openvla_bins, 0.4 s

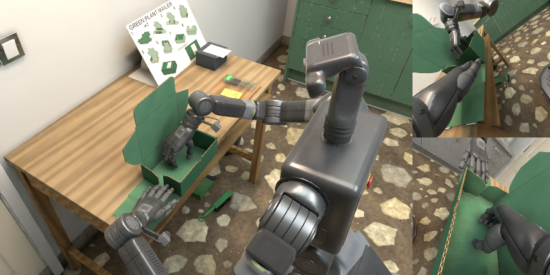R -88 81 1238, 0 73 69, -77 44 -46, 44, tips 15 17 124, 21 75 125, 4 77 125, -12 77 122, -28 79 109. L -151 256 1095, 6 52 85, -32 82 -48, 30, tips 55 -104 74, 27 -144 97, 5 -153 103, -18 -144 98, -40 -123 85. Base. Camera 1767, 0 -73 -69

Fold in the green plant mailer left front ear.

128 128 128 128 128 128 123 128 128 128 128 129 128 127 127 128 128 128 128 128 128 128 148 114 142 128 128 128 81 128 128 128 128 127 127 128 128 128 129 127 128 128 128 128 128 128 128
